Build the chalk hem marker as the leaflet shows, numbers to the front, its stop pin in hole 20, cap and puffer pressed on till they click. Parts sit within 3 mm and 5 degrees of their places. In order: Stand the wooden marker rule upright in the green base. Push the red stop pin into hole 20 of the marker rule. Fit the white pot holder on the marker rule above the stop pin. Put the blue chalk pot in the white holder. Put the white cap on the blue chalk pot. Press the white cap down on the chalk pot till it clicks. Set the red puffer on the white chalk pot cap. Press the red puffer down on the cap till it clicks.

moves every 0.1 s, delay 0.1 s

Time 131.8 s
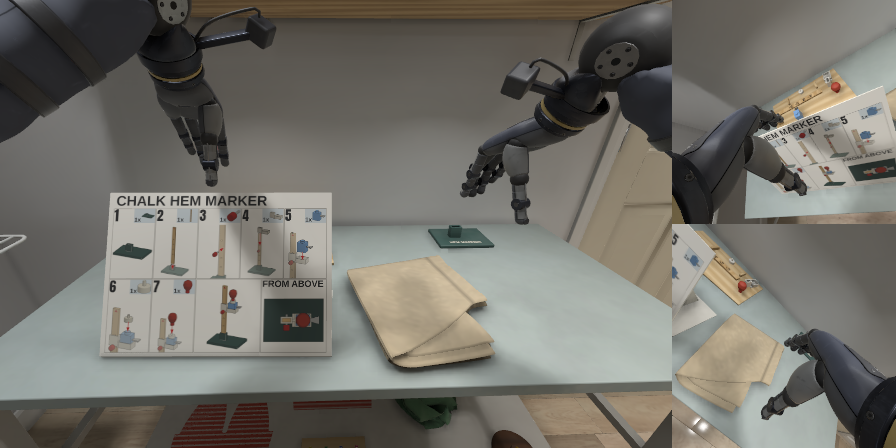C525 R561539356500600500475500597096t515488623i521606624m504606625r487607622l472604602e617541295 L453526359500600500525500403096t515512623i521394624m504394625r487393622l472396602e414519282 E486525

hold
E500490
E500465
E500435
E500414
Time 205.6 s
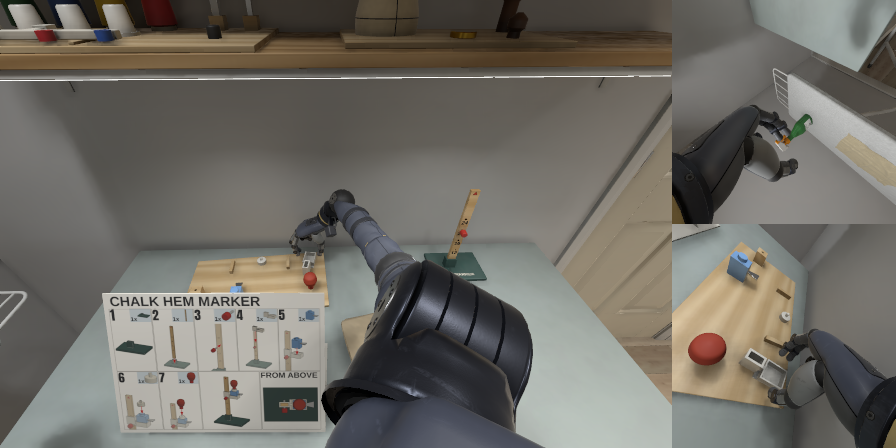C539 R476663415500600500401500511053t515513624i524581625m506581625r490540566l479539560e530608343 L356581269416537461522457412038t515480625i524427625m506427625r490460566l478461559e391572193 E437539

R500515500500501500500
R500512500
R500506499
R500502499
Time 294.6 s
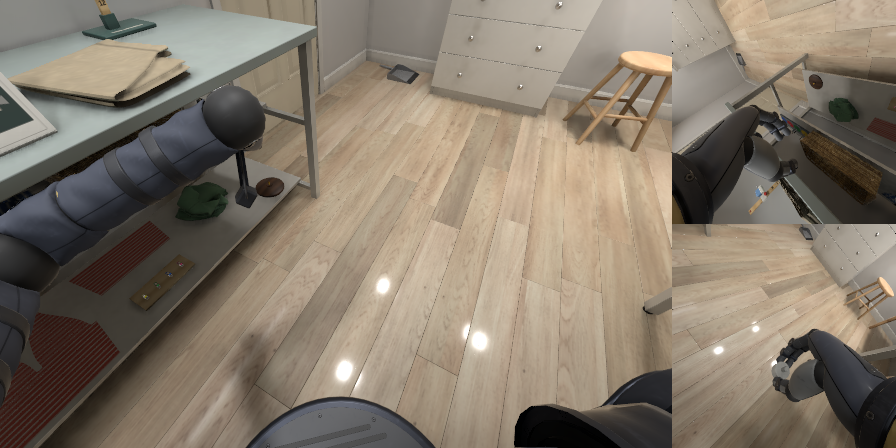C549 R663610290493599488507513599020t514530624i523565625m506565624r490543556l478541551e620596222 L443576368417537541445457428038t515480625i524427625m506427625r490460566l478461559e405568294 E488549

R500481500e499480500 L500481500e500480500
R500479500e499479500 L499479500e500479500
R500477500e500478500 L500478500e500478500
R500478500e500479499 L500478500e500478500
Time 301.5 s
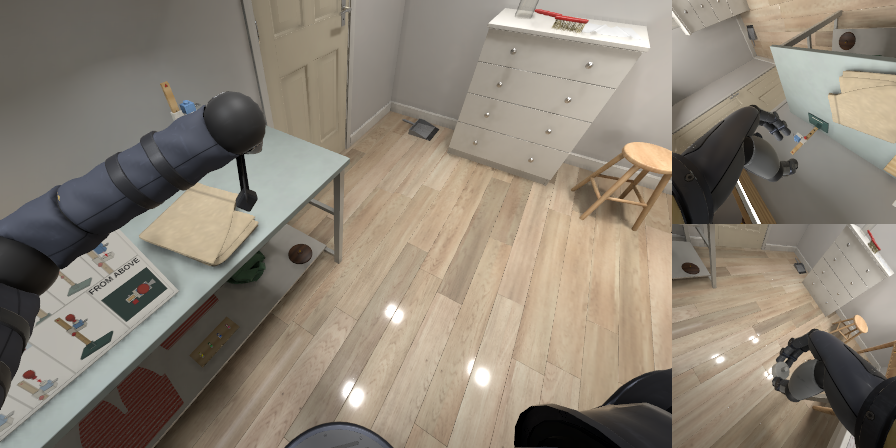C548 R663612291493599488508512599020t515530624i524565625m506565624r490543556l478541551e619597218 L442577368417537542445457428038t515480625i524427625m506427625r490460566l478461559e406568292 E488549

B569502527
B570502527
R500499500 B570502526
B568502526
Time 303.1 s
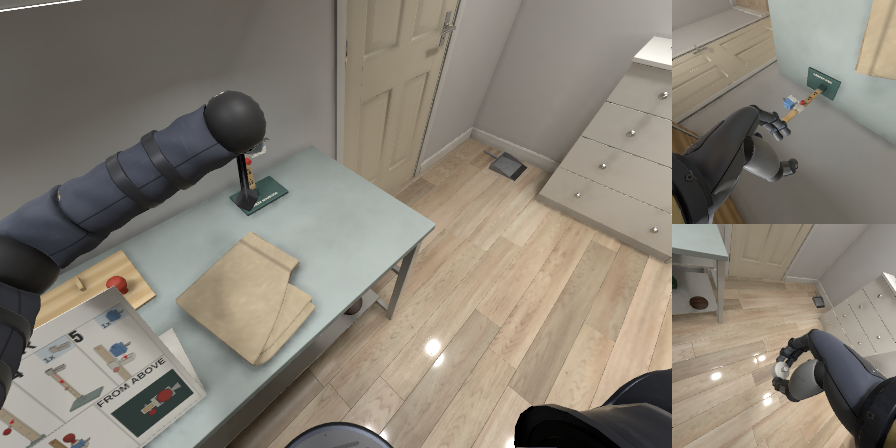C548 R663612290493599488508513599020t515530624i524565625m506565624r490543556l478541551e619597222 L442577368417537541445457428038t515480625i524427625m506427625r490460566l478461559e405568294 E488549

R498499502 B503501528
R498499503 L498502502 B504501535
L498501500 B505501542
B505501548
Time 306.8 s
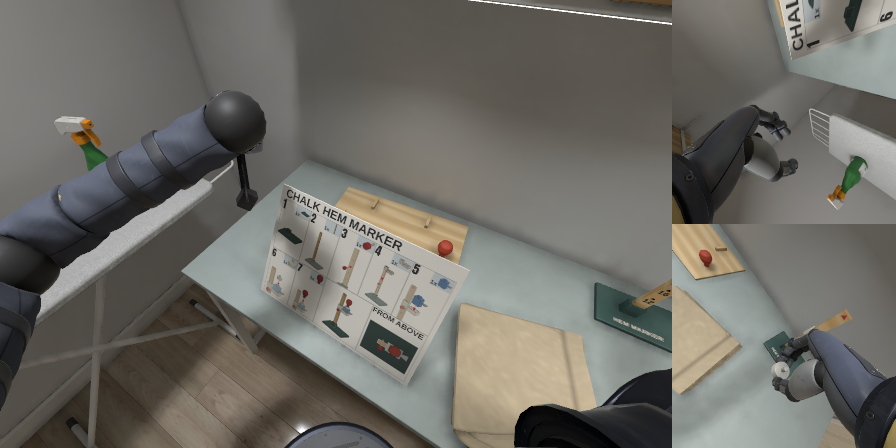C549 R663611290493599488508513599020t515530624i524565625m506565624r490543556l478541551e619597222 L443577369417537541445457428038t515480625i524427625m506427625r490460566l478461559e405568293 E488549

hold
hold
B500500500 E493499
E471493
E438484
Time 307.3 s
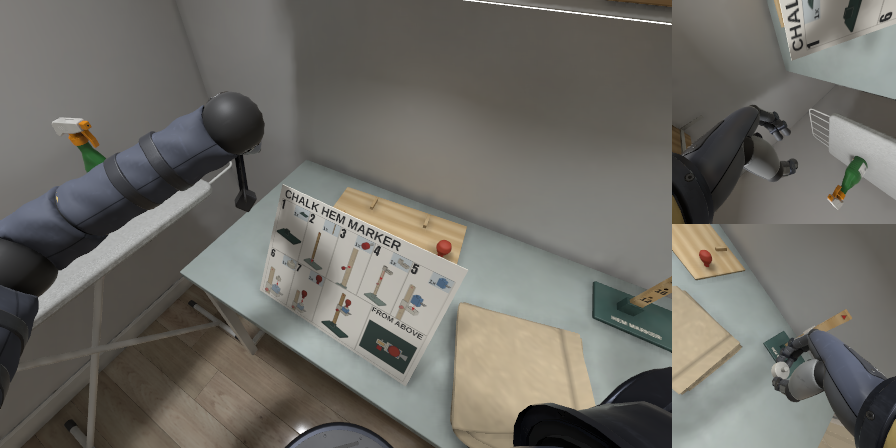C548 R662612293493599488507513599020t515530624i524565625m506565624r490543556l478541551e619597224 L441577367416537540446457428038t515480625i524427625m506427625r490460566l478461559e404568292 E488548

E407476
E389471
E390471
E411476
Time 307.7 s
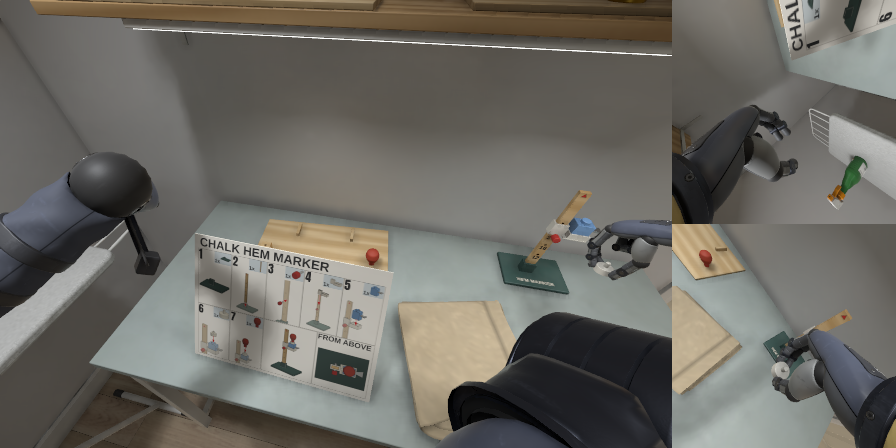C543 R627614347498599486470513594020t515530624i524565625m506565624r490543556l478541551e613599267 L394579334407537506477457413038t515480625i524427625m506427625r490460566l478461559e388571250 E466543

E445485
hold
hold
hold
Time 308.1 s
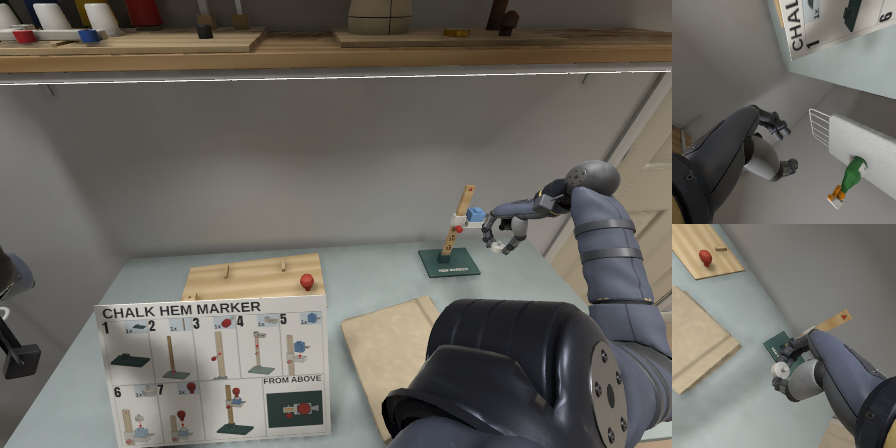C539 R595615373502599486447513584020t515530624i524565625m506565624r490543556l478541551e600600293 L371581304409537483499457410038t515480625i524427625m506427625r490460566l478461559e386572221 E452539

hold
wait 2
R503498504501501500500
R507497510501502500500
R511494518502504501500
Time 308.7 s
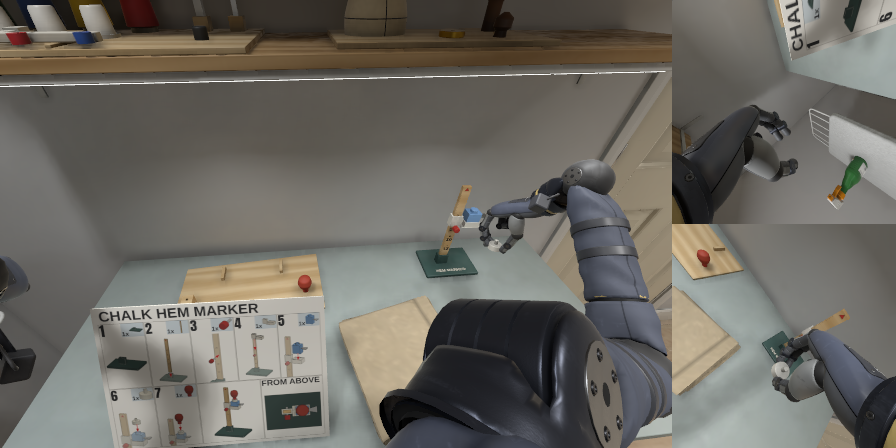C539 R595614376501599487448512585020t515530624i524565625m506565624r490543556l478541551e600600295 L371581303409537483500457410038t515480625i524427625m506427625r490460566l478461559e386572221 E451539

R515492525503505501500
R516491533504506501500
R515490537504507501500
R511490540504508501500
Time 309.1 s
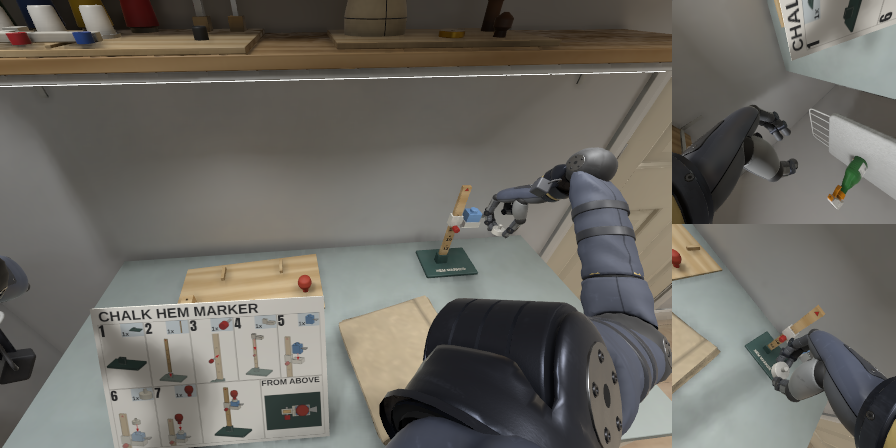C539 R600611387498600491454508589020t515530624i524565625m506565624r490543556l478541551e600596301 L371581303409537483499457410038t515480625i524427625m506427625r490460566l478461559e386572221 E451539

R507491541505508501500
R503493539505506501500
R500496536504506501500
R496500532503505500500
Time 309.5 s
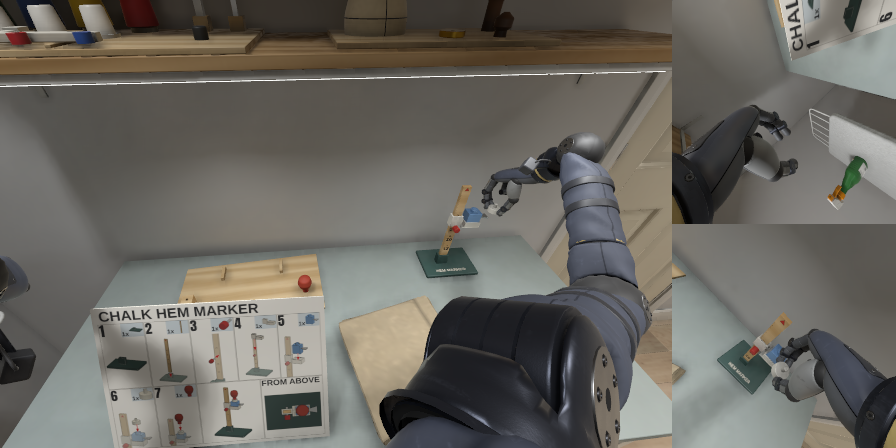C539 R603608405495600497464501593020t515530624i524565625m506565624r490543556l478541551e598589313 L371581303409537483499457410038t515480625i524427625m506427625r490460566l478461559e386572221 E451539

R493503527502504500500
R492508520502503500500
R493511514
R495511508
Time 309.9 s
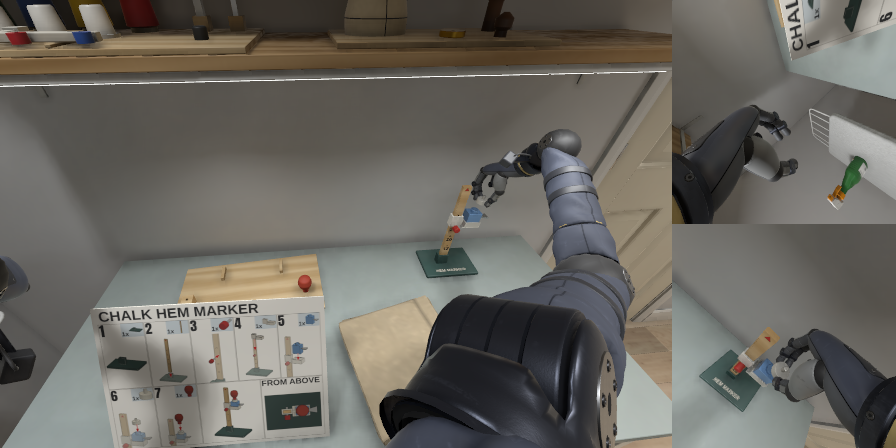C539 R600611415495600499469499595020t515530624i524565625m506565624r490543556l478541551e596585320 L371581303409537483499457410038t515480625i524427625m506427625r490460566l478461559e386572221 E451539

R496509504
R498507501
hold
R500501500
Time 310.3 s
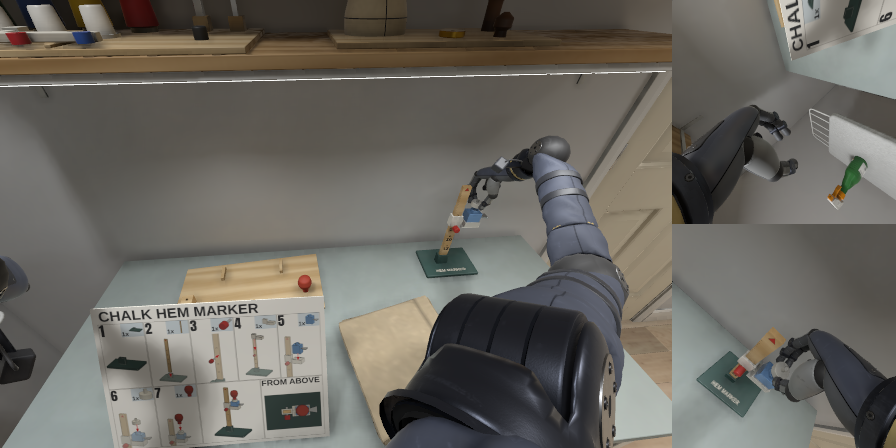C539 R599614417495600500469499595020t515530624i524565625m506565624r490543556l478541551e594586321 L371581303409537483500457410038t515480625i524427625m506427625r490460566l478461559e386572221 E451539

hold
hold
hold
R500500499500500501500
R500501500499500501500
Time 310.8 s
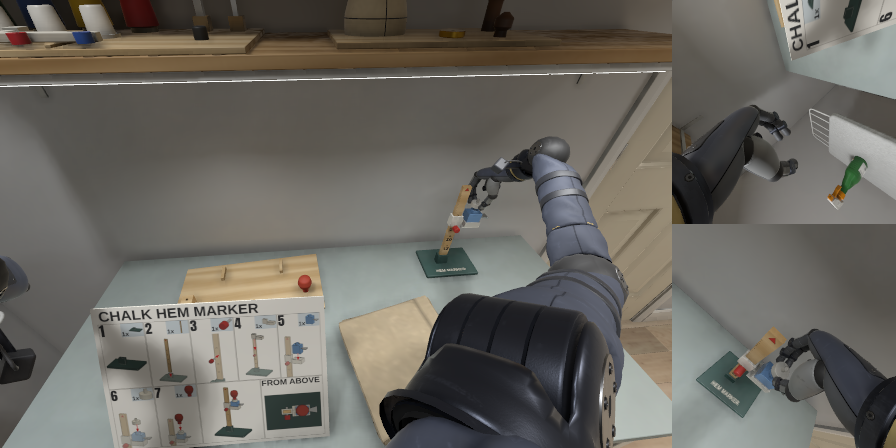C539 R599614417495600500469499595020t515530624i524565625m506565624r490543556l478541551e594586321 L371581303409537483500457410038t515480625i524427625m506427625r490460566l478461559e386572221 E451539

R500503500498500501500
R500504501497500501500
R500506500
R500505500499500501500
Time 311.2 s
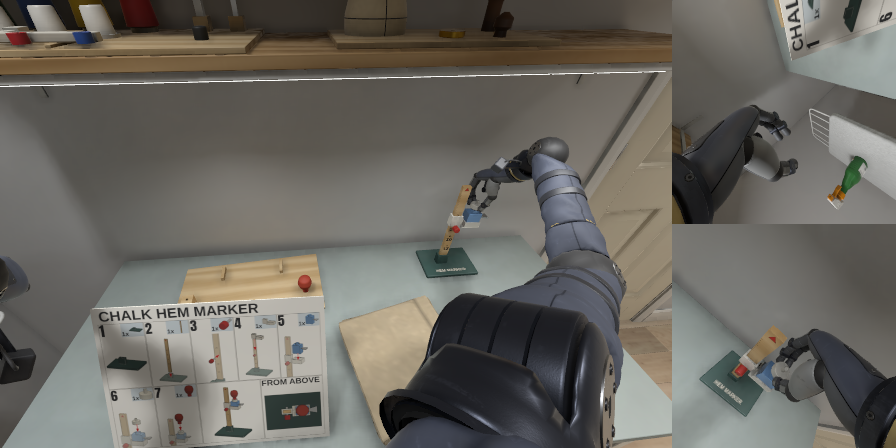C539 R599616417493600497469501595020t515530624i524565625m506565624r490543556l478541551e594585322 L371581303409537483500457410038t515480625i524427625m506427625r490460566l478461559e386572221 E451539

R500505499
R500505500
R500505500
hold
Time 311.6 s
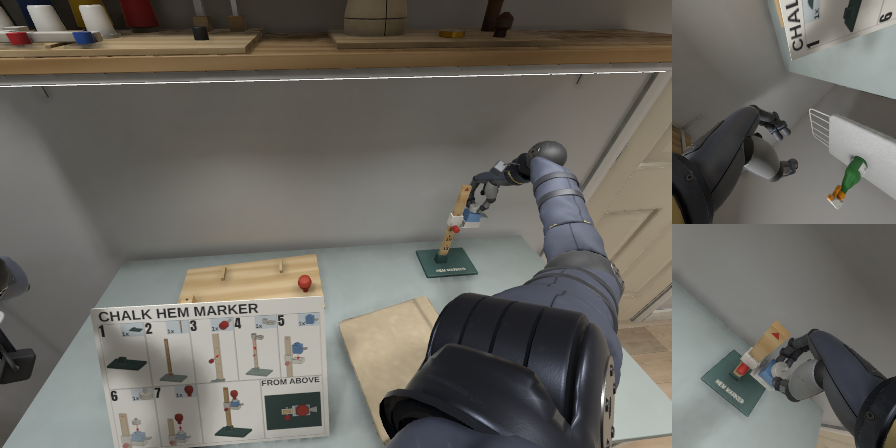C539 R599618417493600496469501595020t515530624i524565625m506565624r490543556l478541551e594585322 L371581303409537483500457410038t515480625i524427625m506427625r490460566l478461559e386572221 E451539

R500501499
hold
hold
hold
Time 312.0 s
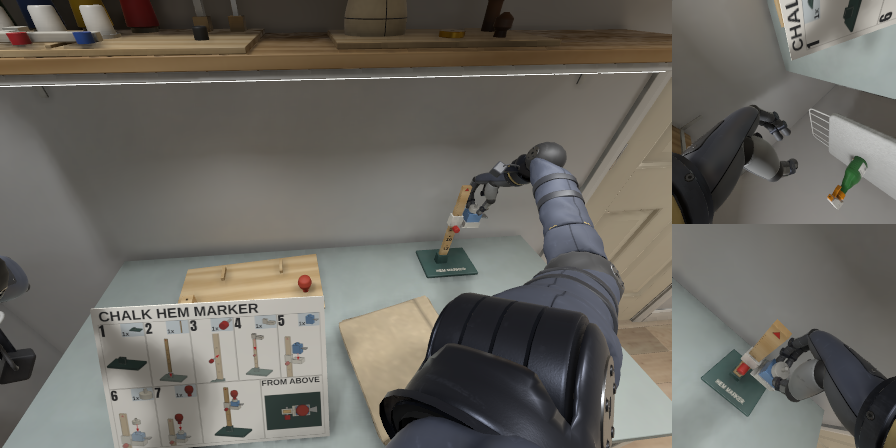C539 R599618417493600496469501595020t515530624i524565625m506565624r490543556l478541551e594586322 L371581303409537483500457410038t515480625i524427625m506427625r490460566l478461559e386572221 E451539

Rt503523492i498486496m500491497
Rt501508498i499495499m500497499
R500500500t500499500i500501500m500501500
Rt500498500i500502500m500502500
Rt500498500i500503500m500503500
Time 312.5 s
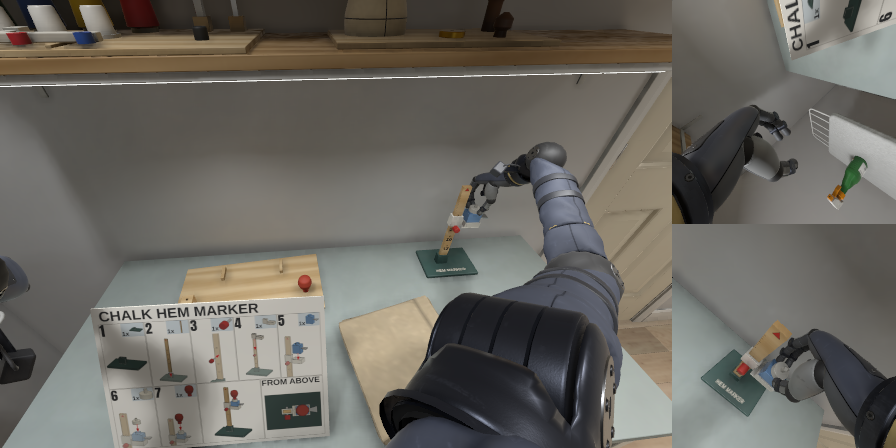C539 R599618417493600496469501595024t515527624i524567625m506567624r490543556l478541551e594586322 L371581303409537483500457410038t515480625i524427625m506427625r490460566l478461559e386572221 E451539

Rt500497500i500504500m500504500
Rt500494500i500506500m500505500r500498504l500500503
Ri500503500m500503500l500499503
Rt500497500r500498507l501498506
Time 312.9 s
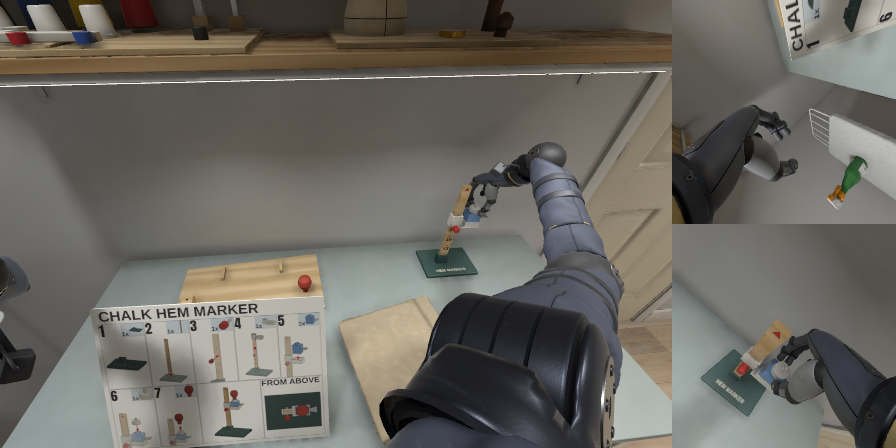C539 R599619417493600496469501595033t515523624i524572625m506571625r490542558l478541552e594586322 L371581303409537483500457410038t515480625i524427625m506427625r490460566l478461559e386572221 E451539

Rr500500504l500499504
Rr500500504l500500503
R500498500l500500502
R500497500m500500501r500500502
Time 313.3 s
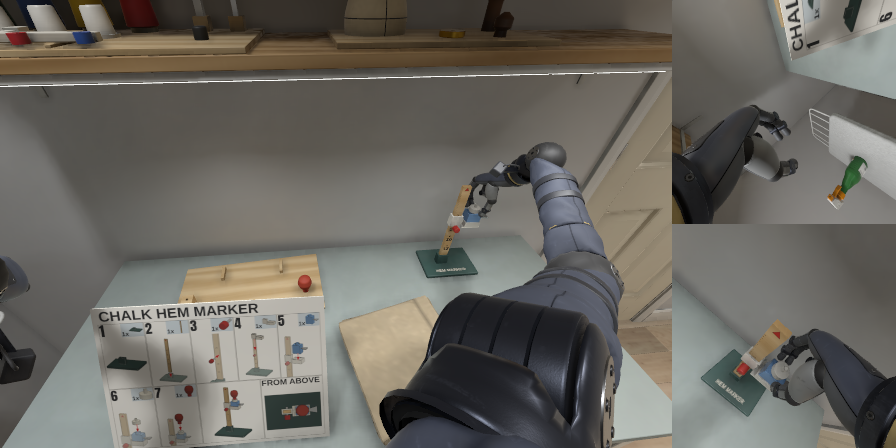C539 R599619417493600496469501595035t514521624i524572625m506572625r490541563l478540557e594586322 L371581303409537483500457410038t515480625i524427625m506427625r490460566l478461559e386572221 E451539

R500494500r500500502
R500491500l501500501
R500491500r500499501
R501492500
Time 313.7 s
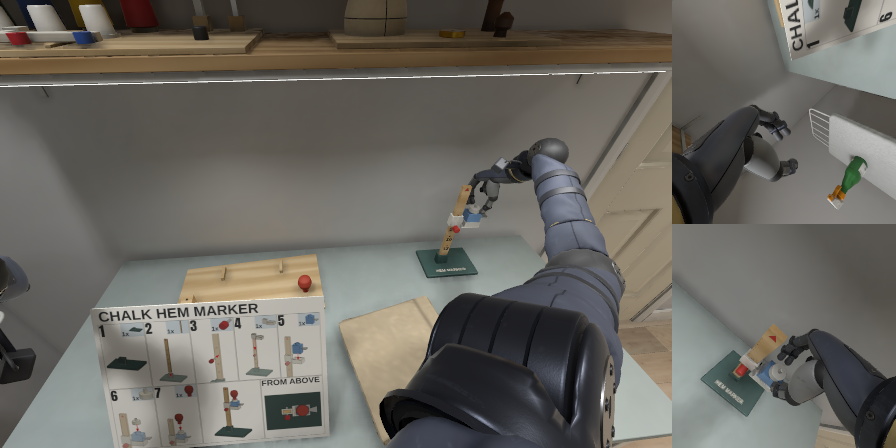C539 R599616417493600496469501595035t514521624i524572625m506572625r490541565l479540559e594585322 L371581303409537483500457410038t515480625i524427625m506427625r490460566l478461559e386572221 E451539

hold
R500498500
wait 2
Rt501504500i500497500m500495500
Rt501512500i500489500m500488500
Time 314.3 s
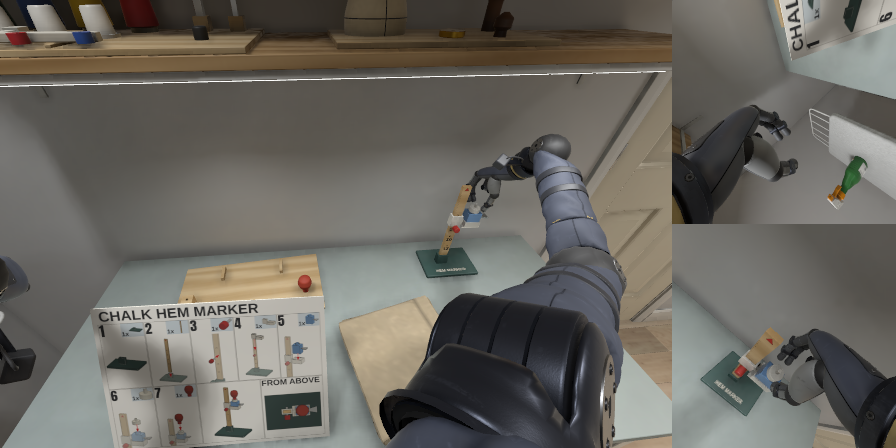C539 R599614417493600496469501595035t514521624i524572625m506572626r490540566l479540559e594584323 L371581303409537483500457410038t515480625i524427625m506427625r490460566l478461559e386572221 E451539

R500500499m500487499
R500500499501500499500t500511500i500489500m500494499
Rt500503500i500496500m500496500
R500500500t500503500i500497500
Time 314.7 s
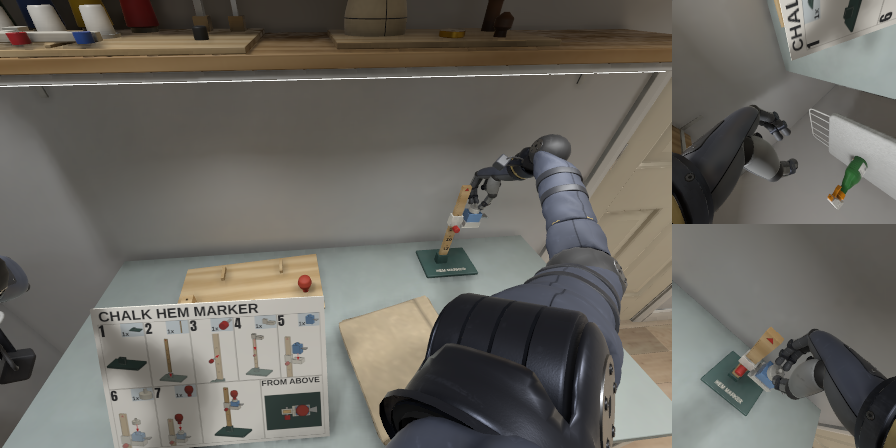C539 R599614417493600497469501595012t515533624i524561625m506559625r490540566l479540559e594584322 L371581303409537483500457410038t515480625i524427625m506427625r490460566l478461559e386572221 E451539

R500502500t500506498i499497499m500496499
R499504500t500502500i500499500m500499500
R499506499t501509497i499496499m500495498r500500499l500500499
R499509499500500499500t502516494i499493498m500492497r500500497l500500497
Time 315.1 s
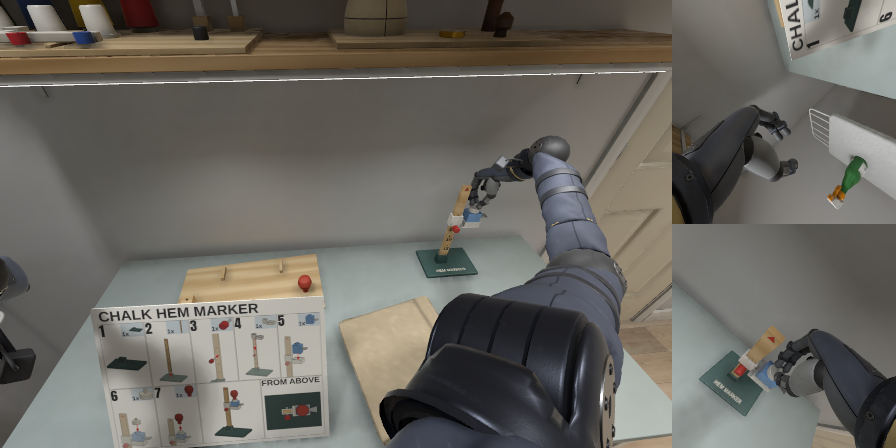C539 R599615417494600497469501595004t515538624i523557625m506556625r490540566l479540559e594585322 L371581303409537483500457410038t515480625i524427625m506427625r490460566l478461559e386572221 E451539

R500514499
R500518499t501511496m500495498r500500497
R501522499t501508498i499497499m499497499r500500497l501501498
R501524499t500505498i499498499m499498499l501501498
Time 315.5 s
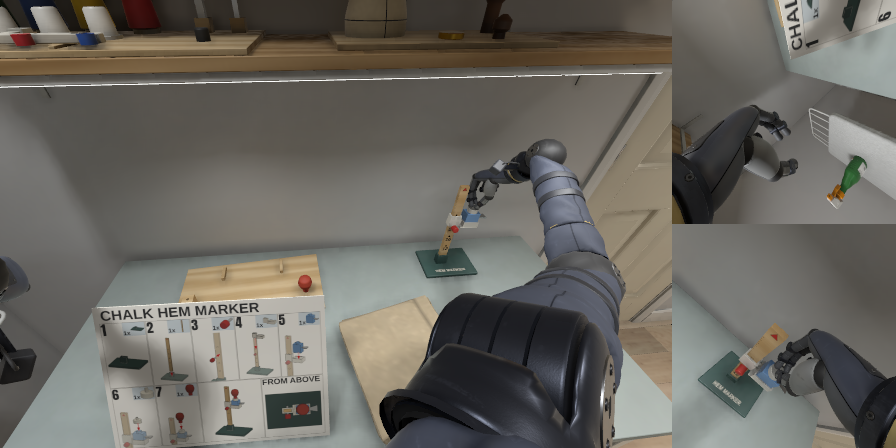C539 R599616419494600499469499595000t516541622i523554624m506553624r490540563l479540556e594586323 L371581304409537483499457410038t515480625i524427625m506427625r490460566l478461559e386572222 E451539

R502526499t500503499i500499500m500499500r500500497l501501498
R502527499t501501500i500499500l500500498
Rt501504499r500501497l500500498
R503526499t501507498i500498499m500497499l500500498
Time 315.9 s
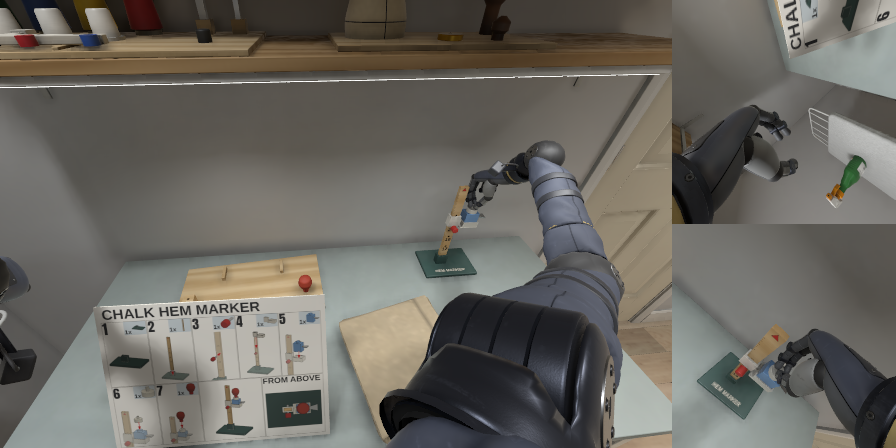C538 R598616419494600500469498595000t515541622i523554624m506553624r490540560l479541554e594586324 L371581304409537483499457410038t515480625i524427625m506427625r490460566l478461559e387572223 E451539

R503523499l500501498
R503517499t501508498r500501499
R503510500t501509497i499497499
R503502500t501510497i499496499m500496498r499501499
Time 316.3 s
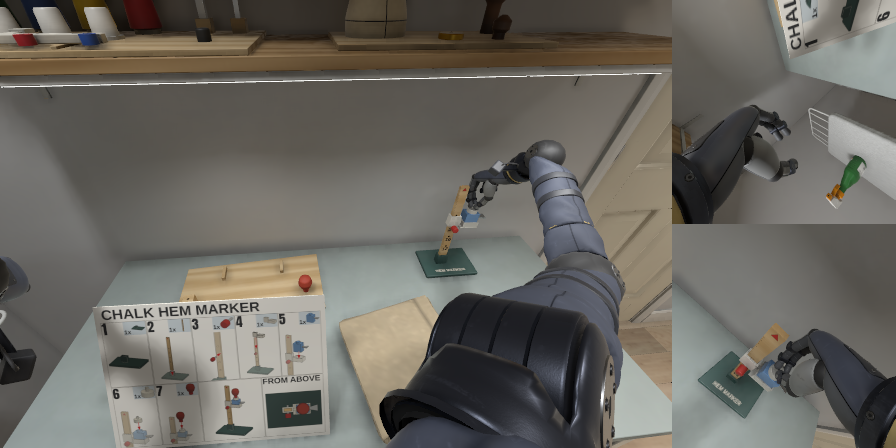C539 R599616419494600499469499595000t515541622i523554623m506553624r490541557l478541551e594586323 L371581304409537483499457410038t515480625i524427625m506427625r490460566l478461559e386572222 E451539

R502499500t501509497i499497499r499501499
R501497499t501507498m500497499
R500497499t501505498i500498500m500498499r500501499
Rt501503499i500499500m500499499
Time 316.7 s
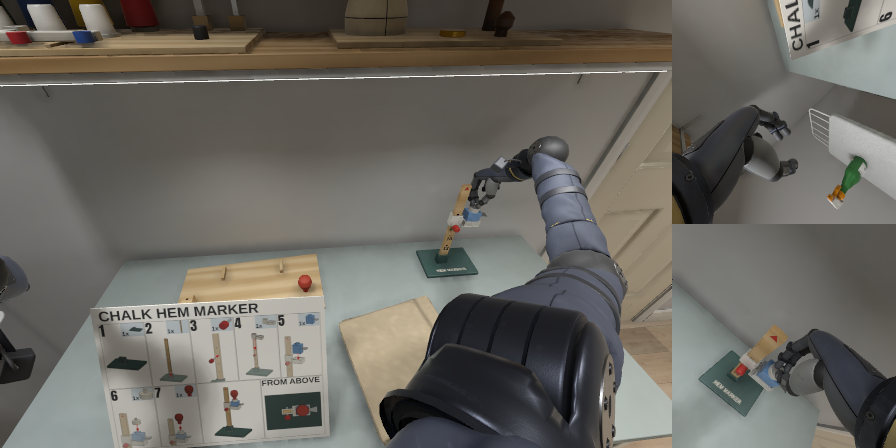C539 R599615417494600497469501595000t515541623i523555624m506554624r490542556l478542551e594585322 L371581303409537483500457410038t515480625i524427625m506427625r490460566l478461559e386572221 E451539

R500499500t500501500i500499500m500499500
Rt500499500i499500500m499500500r500500501l500500501
Rt500499500i500501500r500499503l500499502
Rt500499500r500499504l501499503
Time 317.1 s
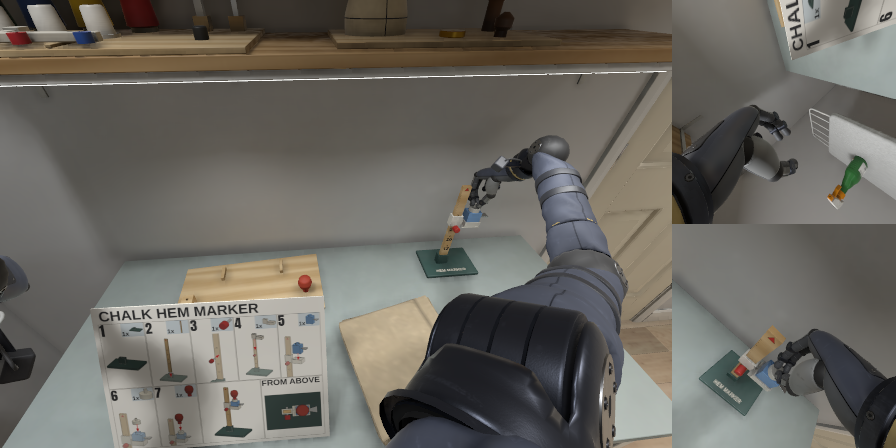C539 R599615417494600497469501595000t515540623i524555625m506555625r490543556l478542551e594584322 L371581303409537483500457410038t515480625i524427625m506427625r490460566l478461559e386572221 E451539

Rm501500500l501499503
Rt500497501i500502501m501503501l501499502
Rt500487502i501512502m501513502r500499503l500500502
Rt500477501i502519501m500523501r500499505l500500503
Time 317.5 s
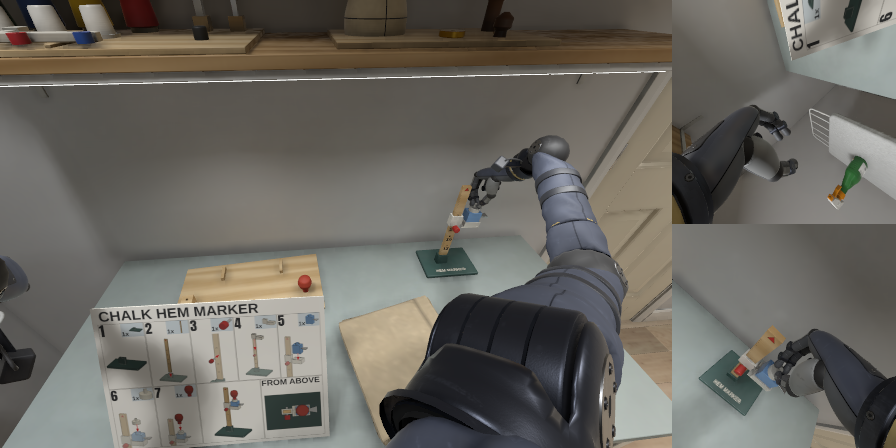C539 R599615417494600497469501595002t515539623i524557625m506555625r490542560l479540555e594584322 L371581303409537483500457410038t515480625i524427625m506427625r490460566l478461559e386572221 E451539

Rt500476501i500522500m500523500l500500503
Rt500484500m500515499r500499503
Ri499508499l500500502
Rr500500501
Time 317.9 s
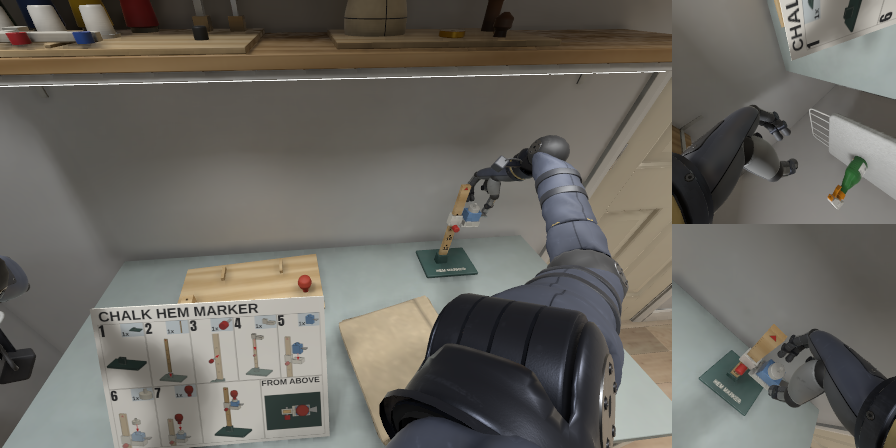C539 R599615417494600497469501595053t515513625i524581626m506581625r490540565l478540558e594584322 L371581303409537483500457410038t515480625i524427625m506427625r490460566l478461559e386572221 E451539

Rl500499501
hold
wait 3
R500497500
R500493500
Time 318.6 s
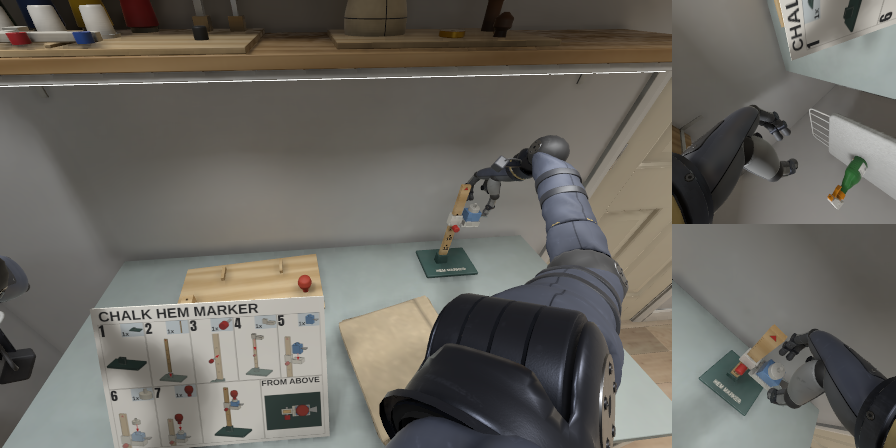C539 R599615417494600497469501595056t515511625i524582625m507582625r490540566l478539559e594584322 L371581303409537483500457410038t515480625i524427625m506427625r490460566l478461559e386572221 E451539

R500484499502500501500
R499472499505501502500
R495461498509501505500
R489454496514500508500
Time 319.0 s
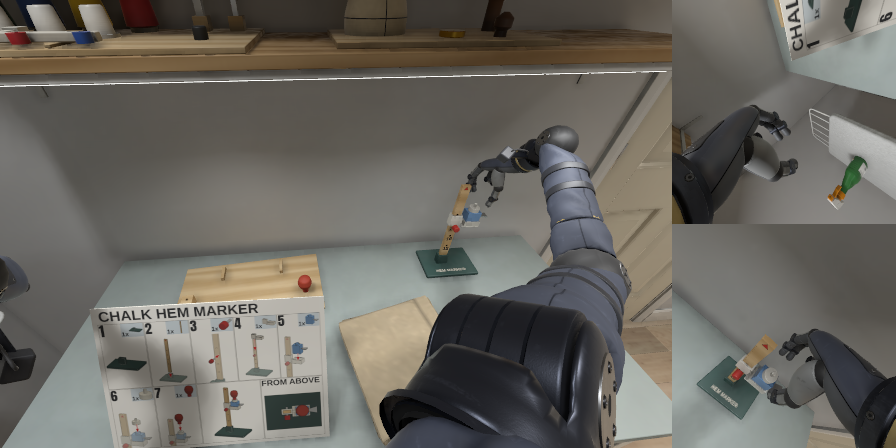C539 R598606417492600502470495595056t515511625i524582625m507582625r490540566l478539559e595584321 L371581303409537483500457410038t515480625i524427625m506427625r490460566l478461559e386572221 E451539

R478458492515497509500
R464469489513493508500
R453487487508488506500
R446505486503483503500
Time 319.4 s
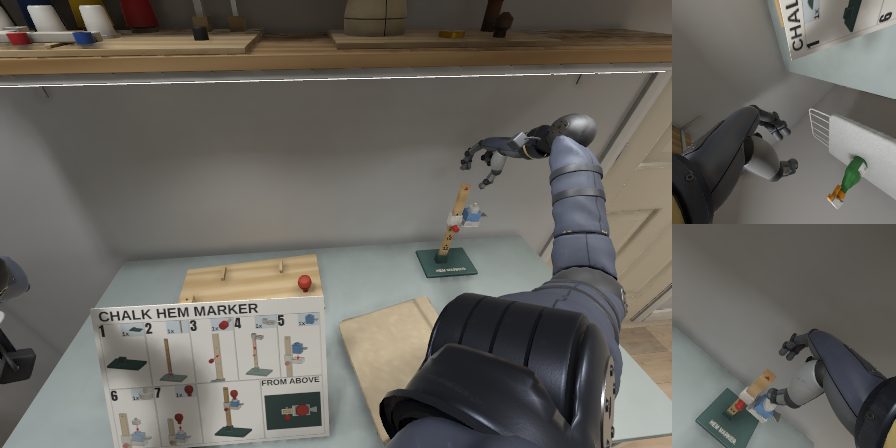C539 R586590414479595521465473590056t515511625i524582625m507582625r490540566l478539559e595590318 L371581303409537483500457410038t515480625i524427625m506427625r490460566l478461559e386572221 E451539

R443518486498480499500
R442525486495479496500
R443529486495478494500
R443531486496478493500
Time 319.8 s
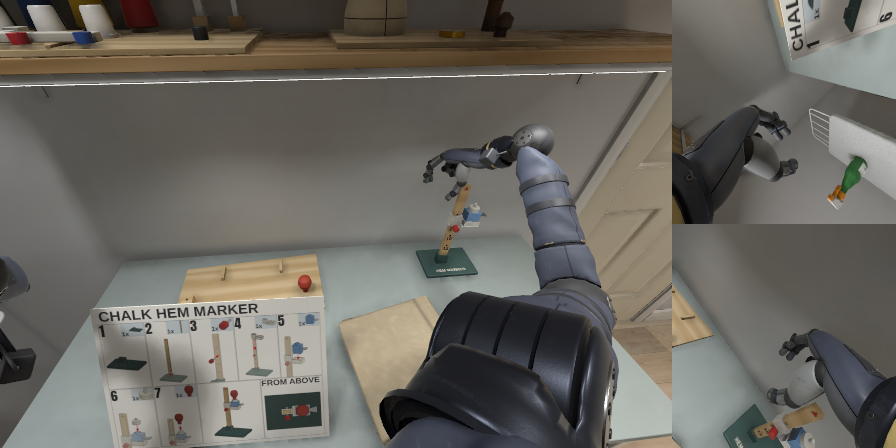C539 R562598408477597512440477577056t515511625i524582625m507582625r490540566l478539559e592595316 L371581303409537483500457410038t515480625i524427625m506427625r490460566l478461559e386572221 E451539

R443531487497478492500
R443531487498478491500
R443531487499479491500
R442531487500481492500
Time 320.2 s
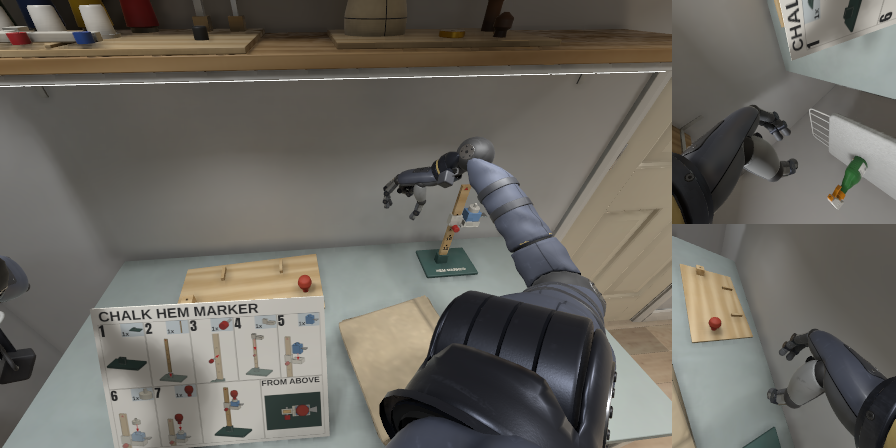C539 R538611401488599503417488554056t515511625i524582625m507582625r490540566l478539559e591594319 L371581303409537483500457410038t515480625i524427625m506427625r490460566l478461559e386572221 E451539

R442531488501483494500
R443531487501485495500
R443531487501487496500
R444531487501489497500e479501519
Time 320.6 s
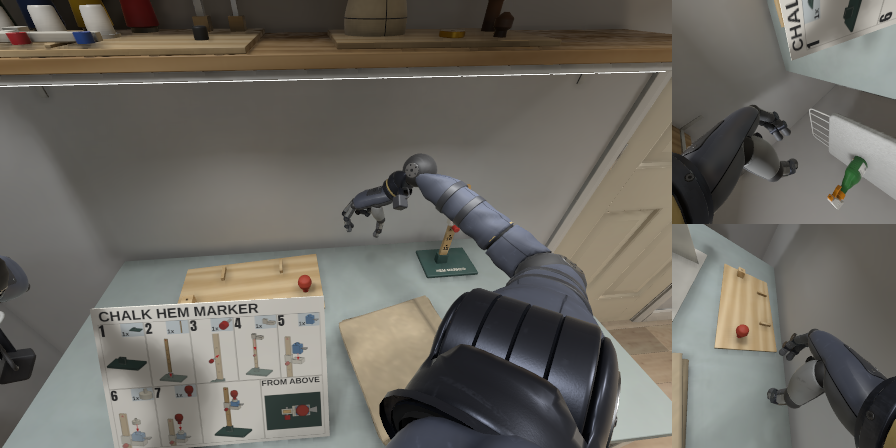C539 R511625394497600502405497530056t515511625i524582625m507582625r490540566l478539559e585590329 L371581303409537483500457410038t515480625i524427625m506427625r490460566l478461559e386572221 E451539

R445532488501491498500e473511516
R445534488500493499500e467520513
R448534488499495499500e464524509
R453534489499496500500
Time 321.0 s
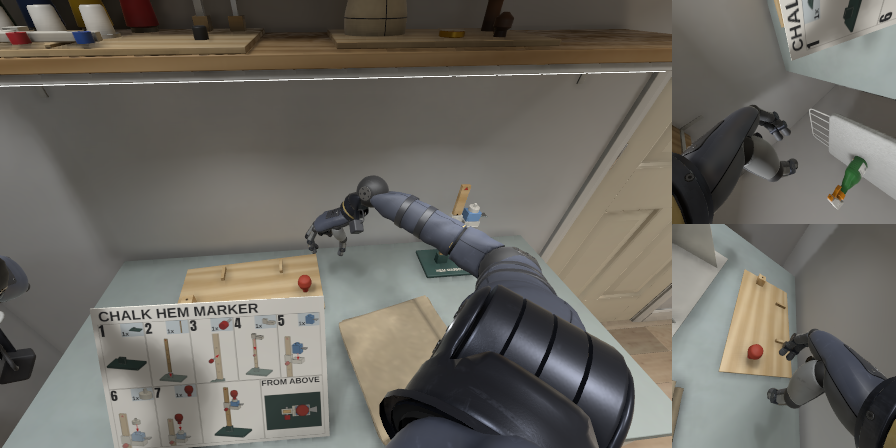C539 R490637389499600501402499520056t515511625i524582625m507582625r490540566l478539559e575594334 L371581303409537483500457410038t515480625i524427625m506427625r490460566l478461559e386572221 E451539

R462532491500497500500
R475528494500498500500
R488521497
R496515499
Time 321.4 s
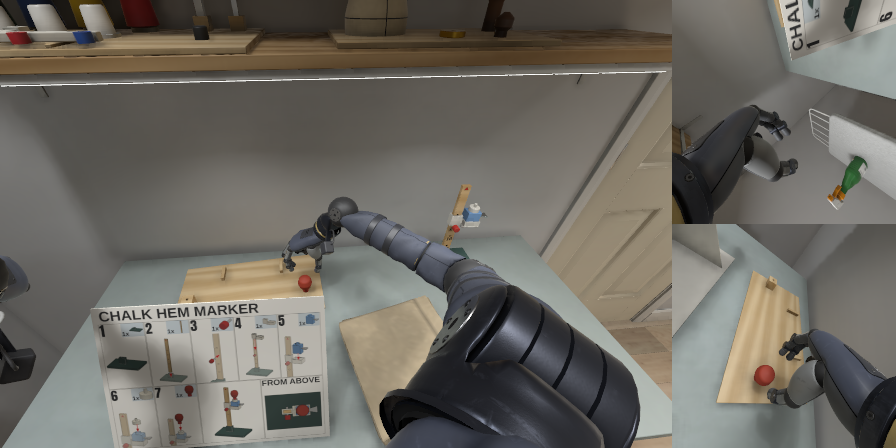C539 R476650386500600500401500516056t515511625i524582625m507582625r490540566l478539559e562604335 L371581303409537483499457410038t515480625i524427625m506427625r490460566l478461559e386572221 E451539

R500508500
hold
hold
hold
R500503500
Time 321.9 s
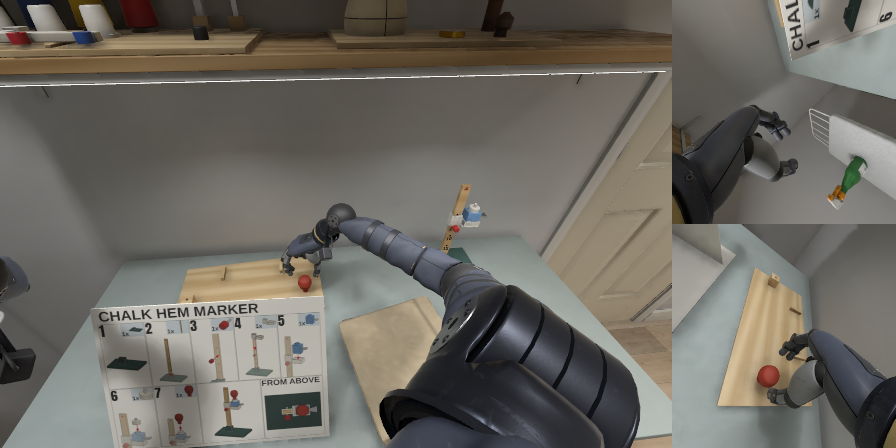C539 R476653386500600500401500516056t515511625i524582625m507582625r490540566l478539559e560605334 L371581303409537483500457410038t515480625i524427625m506427625r490460566l478461559e386572221 E451539

R500507500
R501512499
R501515499
R501516499
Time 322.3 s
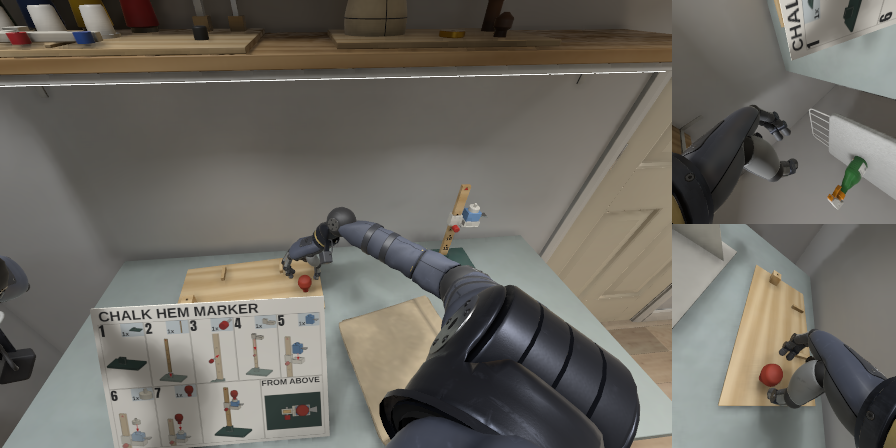C539 R476657386500600500401500516056t515511625i524582625m507582625r490540566l478539559e560606333 L371581303409537483500457410038t515480625i524427625m506427625r490460566l478461559e386572221 E451539

R501514499
R500510499500499500500
R499505500
R500501500500500500500
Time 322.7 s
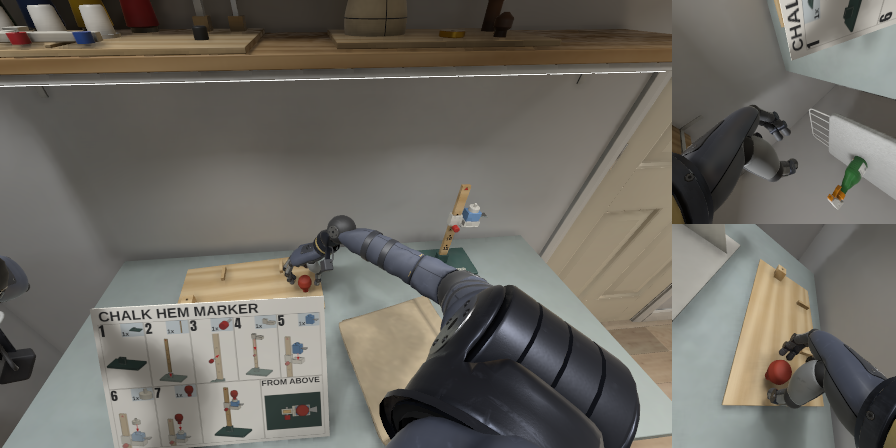C539 R476662385500600500401500515056t515511625i524582625m507582625r490540566l478539559e559608332 L371581303409537483500457410038t515480625i524427625m506427625r490460566l478461559e386572221 E451539

R500500500
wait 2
Rt500504500i500496500m500496500
Rt500512500i500488500m500488500
Ri500488500m500488500
